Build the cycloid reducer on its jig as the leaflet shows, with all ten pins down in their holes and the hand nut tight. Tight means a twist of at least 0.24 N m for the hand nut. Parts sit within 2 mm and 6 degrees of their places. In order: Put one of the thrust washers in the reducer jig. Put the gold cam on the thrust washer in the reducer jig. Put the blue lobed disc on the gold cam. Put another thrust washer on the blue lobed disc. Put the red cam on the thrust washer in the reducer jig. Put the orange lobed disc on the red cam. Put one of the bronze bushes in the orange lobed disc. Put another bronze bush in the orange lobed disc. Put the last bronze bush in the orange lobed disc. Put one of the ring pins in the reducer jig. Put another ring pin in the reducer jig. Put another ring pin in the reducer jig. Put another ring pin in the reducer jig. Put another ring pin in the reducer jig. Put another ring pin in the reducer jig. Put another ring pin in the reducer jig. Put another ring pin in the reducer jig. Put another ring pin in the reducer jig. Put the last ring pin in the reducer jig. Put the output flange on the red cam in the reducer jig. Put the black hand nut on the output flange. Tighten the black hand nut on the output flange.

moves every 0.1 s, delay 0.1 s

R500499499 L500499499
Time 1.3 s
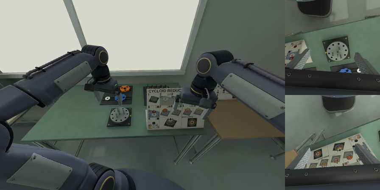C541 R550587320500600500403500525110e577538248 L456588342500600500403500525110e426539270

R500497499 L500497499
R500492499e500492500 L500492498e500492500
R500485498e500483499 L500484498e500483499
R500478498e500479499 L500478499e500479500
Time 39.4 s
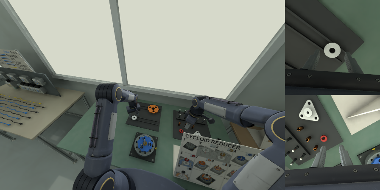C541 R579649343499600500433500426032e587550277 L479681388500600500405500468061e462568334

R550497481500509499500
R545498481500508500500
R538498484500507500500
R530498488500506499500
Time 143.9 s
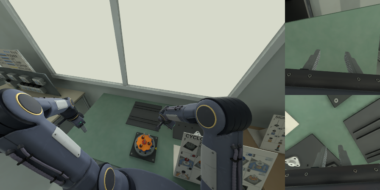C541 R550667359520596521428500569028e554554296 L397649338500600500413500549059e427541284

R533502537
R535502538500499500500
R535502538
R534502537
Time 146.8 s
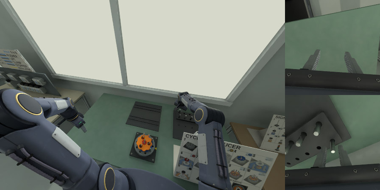C541 R589677403519595523426499567028e573590318 L397648338500600500413500549059e427541283

hold
hold
hold
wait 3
R500492499
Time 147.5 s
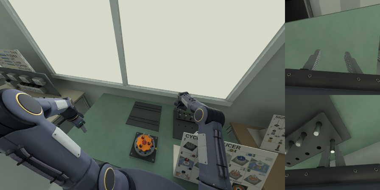C541 R589677403519595522426499567011e573590318 L397648338500600500413500549059e427541283

R499484498
R497477496
R494475494
R487479489
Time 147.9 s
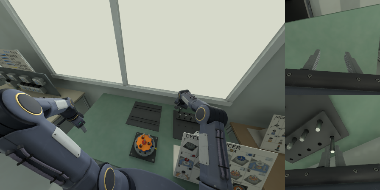C541 R588671402519595523426499567011e573586317 L397648338500600500413500549059e427541283

R478487483499501500500e494479491
R470491477
R464491473
R460491469
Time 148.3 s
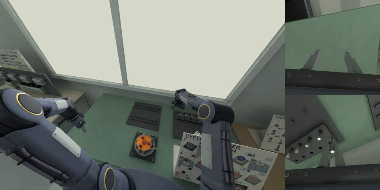C541 R575665393520596522426500568011e568573310 L397649338500600500413500549059e427541283

R458490468
R456490467500501500500
R457491468
R457491468
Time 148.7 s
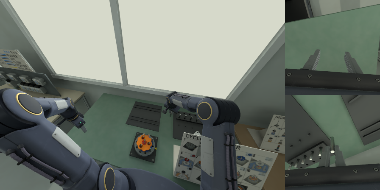C541 R558661381520595522427500568011e561563305 L397649338500600500413500549059e427541284

R458490468
R457490467
R457490467500501500500
R457491468
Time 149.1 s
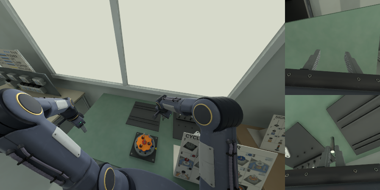C541 R539657368520595522427500568011e551555297 L397649338500600500413500549059e427541284

R457491468
R457490467
R458490468
R457491468499501501500e483494486
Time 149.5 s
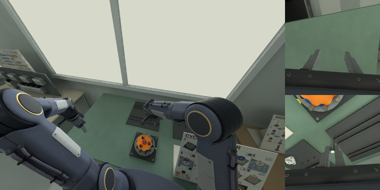C541 R520653354520595522427499569011e541550289 L397649338500600500413500549059e427541284

R457491468e483496487
R459491469500501500500e481497486
R461492470
R464498473
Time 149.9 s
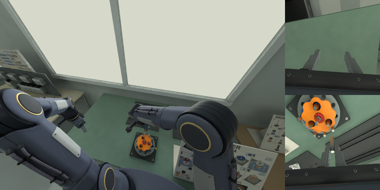C541 R500649339521595522428500570011e531547281 L398649338500600500413500549059e427541284

R469505476
R477517482
R486526489
R494525494
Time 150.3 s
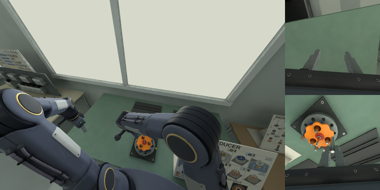C541 R490654332521595522428500570011e525549279 L398649338500600500413500549059e427541284

R499517497
R501507499
hold
hold
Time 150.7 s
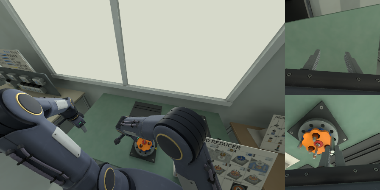C541 R489661332520596521428500570011e520552281 L398649338500600500413500549059e427541284

hold
R501504498
R501509498
R501512499
R501513499
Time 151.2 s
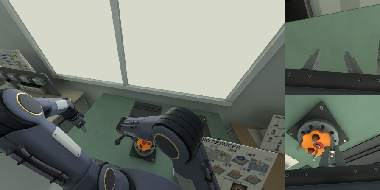C541 R489664331520596521428500570011e519553281 L398649338500600500413500549059e427541284

R501514499
R500514499
R501513499
R501512498
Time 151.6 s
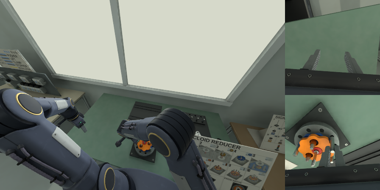C541 R489670332520596521428500570011e516555283 L398649338500600500413500549059e427541284

R501510498
R500507499
hold
hold
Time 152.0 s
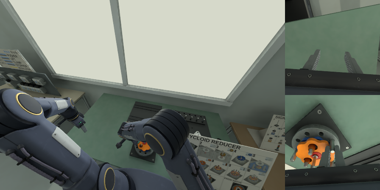C541 R489674331520595522428500570010e514558284 L398649338500600500413500549059e427541284

R501500499500501500510
hold
R501500499500500500500
hold
R501498499
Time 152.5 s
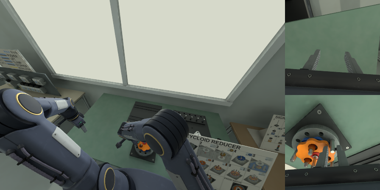C541 R489674332521595521429500570020e514558285 L398649338500600500413500549059e427541284

R501492499
R501484499
R505474500
R512470503500500500507
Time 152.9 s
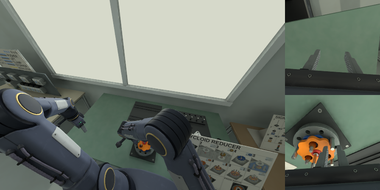C541 R489671332521596521429500570020e515556284 L398649338500600500413500549059e427541284

R522476508499500501500
R532486512
R541494515e529493509
R546500516499500501500e530496511
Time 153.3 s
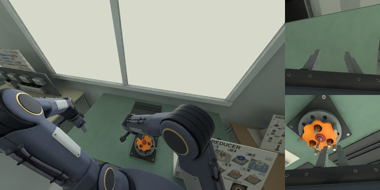C541 R497661335520596520429500570020e525550283 L398649338500600500413500549059e427541284

R548503517e529498511
R550503518499501501500
R551503518
R551503518499500501500
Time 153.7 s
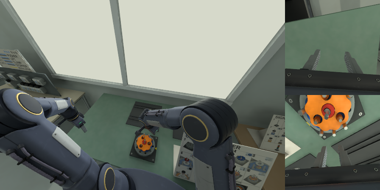C541 R518662343519596519429500570027e539549287 L398649338500600500413500549059e427541284

R552503518499500501500
R551503518
R551503517499500501500
R552503516
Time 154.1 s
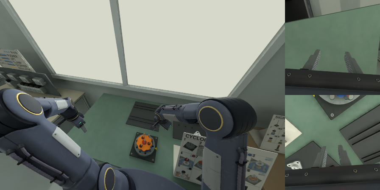C541 R543664352517597517429500570027e555551292 L397649338500600500413500549059e427541284

R553504515499501501500
R553503515
R553503515500500501500
R552503514499500502500
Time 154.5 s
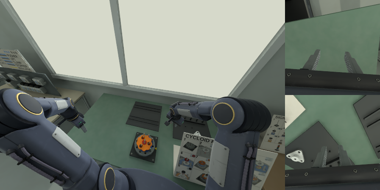C541 R563666359516598515430500571027e565554294 L397649338500600500413500549059e427541284

R554503513
R553504512
R552504512500500501500
R552503511499500501500
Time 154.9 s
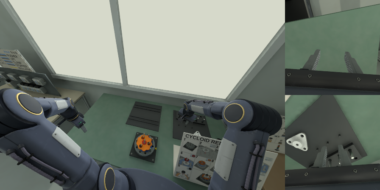C541 R585667365514598514430500571027e578559296 L397649338500600500413500549059e427541284

R554503511499501501500
R552503511499500501500
R554504512499500501500e527527505
R552504512e526530506
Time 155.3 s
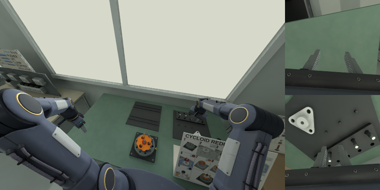C541 R608669370512599512430500571027e589568299 L397649338500600500413500549059e427541284

R545503509500501501500
R537502507
R527501506500500500500
R518500504
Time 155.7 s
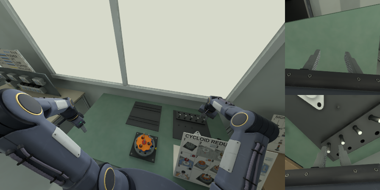C541 R630671375511599511430500572027e599582302 L397648338500600500413500549059e426541283

R509500501
R502500500500500500500
hold
hold
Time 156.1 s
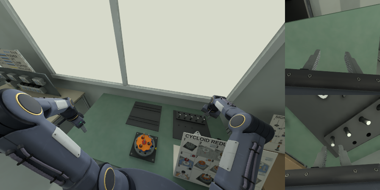C541 R633671376510599510430500572027e600584302 L397648338500600500413500549059e426541283

hold
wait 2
R499498499
hold
hold
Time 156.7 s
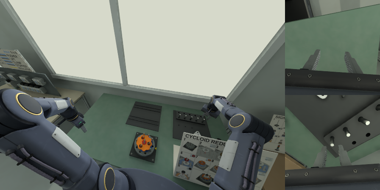C541 R633671376511599510430500572027e600583302 L397648338500600500413500549059e427541283

hold
R500504498
R500509498
R500512498
R500512499
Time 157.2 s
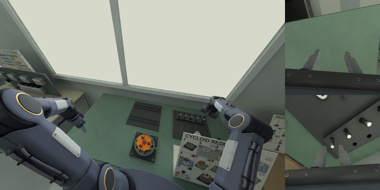C541 R633673376511599510430500572027e600584302 L397648338500600500413500549059e426541284

R500511499
R501509499
R501504499
R500501498
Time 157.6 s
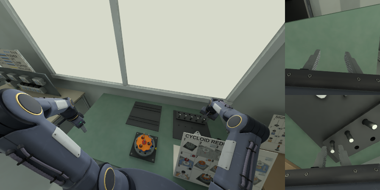C541 R633678376510599510430500572027e600587303 L397648338500600500413500549059e426541283

hold
R500499499500500500472
hold
hold
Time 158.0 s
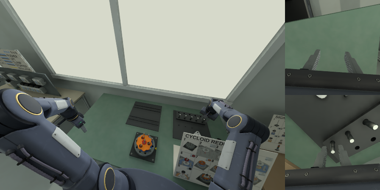C541 R633678376511599510430500572027e601587304 L397648338500600500413500549059e426541283

hold
hold
hold
hold
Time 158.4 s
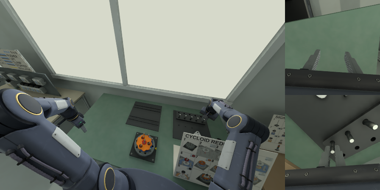C541 R633678376511599510430500571011e601587304 L397648338500600500413500549059e426541283

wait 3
R500492499
R499483499
R496476498
R492476496
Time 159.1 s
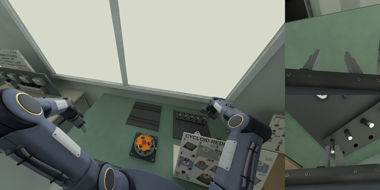C541 R632673376511599510430500572011e600585303 L397648338500600500413500549059e426541283

R484482493
R475488491
R465491487
R457492485
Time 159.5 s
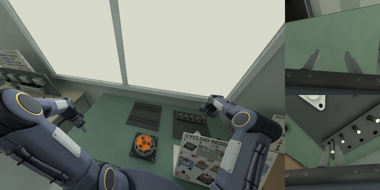C541 R624667373511599511430500572011e597576300 L397648338500600500413500549059e426541283

R452492483
R449492482
R450492482
R449491482
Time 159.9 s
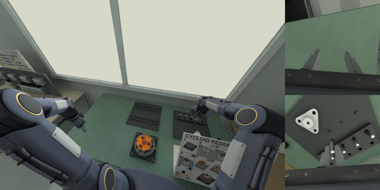C541 R603664366511599511430500572011e589564295 L397648338500600500413500549059e427541284

R450491482499499500500
R449492482
R449492482
R450492482e482487492
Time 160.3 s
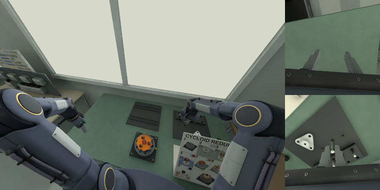C541 R581660359511599510429500571011e579555291 L397649338500600500413500549059e427541284

R449492482
R449492482
R449492482
R450492481
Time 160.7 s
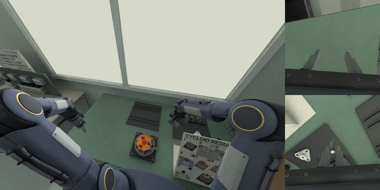C541 R559657351511599510429500571011e570550287 L397649338500600500413500549059e427541284

R451492479
R451491476
R454491474500499500500
R456492471
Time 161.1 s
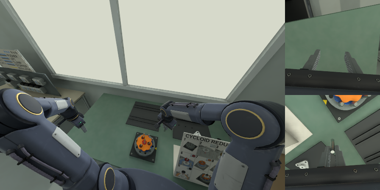C541 R537654342511599510429500571011e561546284 L397649338500600500413500549059e427541284

R458492467
R460492465
R462492463
R466494464
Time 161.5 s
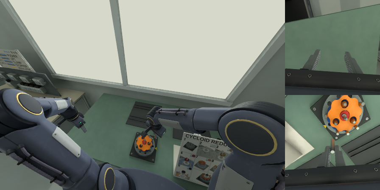C541 R519650328511599510429500570011e553542278 L397649338500600500413500549059e427541284

R470499467
R474507472
R481518479
R489526487e483507512
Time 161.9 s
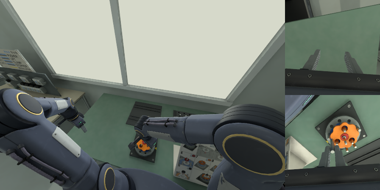C541 R506652315511599510429501570011e546540273 L398649338500600500413500549059e427541284

R495524493
R499516497
R501508499
R501502499
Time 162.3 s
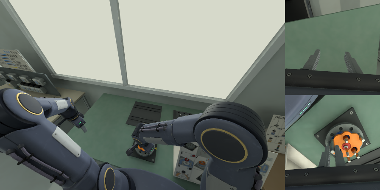C541 R504661313511599510429501570011e539543277 L398649338500600500413500549059e427541284

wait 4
R501500499
hold
hold
hold
R501504498
R502510498
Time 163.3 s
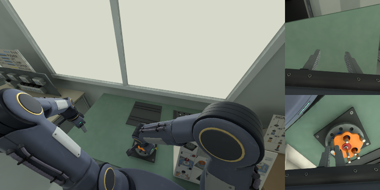C541 R504662313511599510429500570011e539544278 L398649338500600500413500549059e427541284

R501513498501499500500
R501513499
R501514499
R500514499
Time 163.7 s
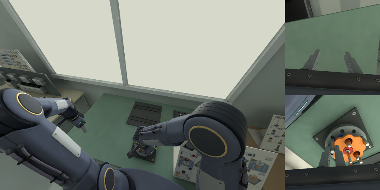C541 R504668313511599511428500570011e536545280 L398649338500600500413500549059e427541284

R500513499
R501513499
R501510499
R501506499
